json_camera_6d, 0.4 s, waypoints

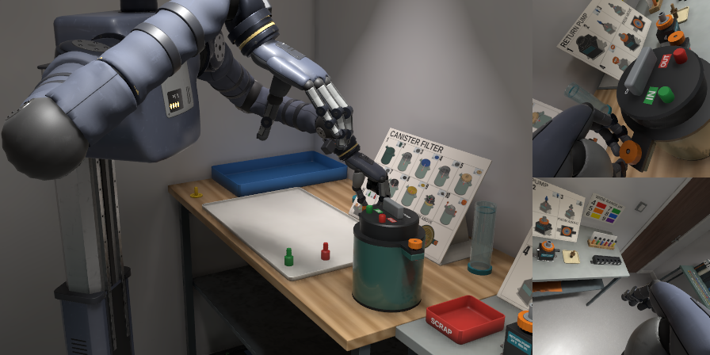R 52 -60 890, 1 95 31, 95 8 -29, 96, tips 15 -12 123, 21 106 124, 4 106 125, -13 107 122, -28 104 102. L 253 73 1544, 1 95 31, -95 -9 31, 7, tips 7 -37 122, 24 -63 125, 6 -56 122, -10 -43 56, -22 -42 51. Base. Camera 1578, -1 -95 -31
{"right": {"position": [0.052, -0.060, 0.890], "rotation": [0.306, -0.294, 0.905, 0.952, 0.083, -0.295], "gripper": 0.096, "thumb": [0.015, -0.012, 0.123], "index": [0.021, 0.106, 0.124], "middle": [0.004, 0.106, 0.125], "ring": [-0.013, 0.107, 0.122], "little": [-0.028, 0.104, 0.102]}, "left": {"position": [0.253, 0.073, 1.544], "rotation": [-0.322, 0.300, -0.898, -0.947, -0.089, 0.309], "gripper": 0.007, "thumb": [0.007, -0.037, 0.122], "index": [0.024, -0.063, 0.125], "middle": [0.006, -0.056, 0.122], "ring": [-0.010, -0.043, 0.056], "little": [-0.022, -0.042, 0.051]}, "base": [0.000, 0.000, 0.000]}

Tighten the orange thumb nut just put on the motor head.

{"right": {"position": [0.050, -0.060, 0.890], "rotation": [0.306, -0.295, 0.905, 0.952, 0.083, -0.295], "gripper": 0.096, "thumb": [0.015, -0.012, 0.123], "index": [0.021, 0.106, 0.124], "middle": [0.004, 0.106, 0.125], "ring": [-0.013, 0.107, 0.122], "little": [-0.028, 0.104, 0.102]}, "left": {"position": [0.250, 0.072, 1.542], "rotation": [-0.325, 0.297, -0.898, -0.946, -0.091, 0.312], "gripper": 0.000, "thumb": [0.017, -0.055, 0.115], "index": [0.022, -0.049, 0.120], "middle": [0.006, -0.052, 0.121], "ring": [-0.010, -0.043, 0.056], "little": [-0.021, -0.041, 0.051]}, "base": [0.000, 0.000, 0.000]}
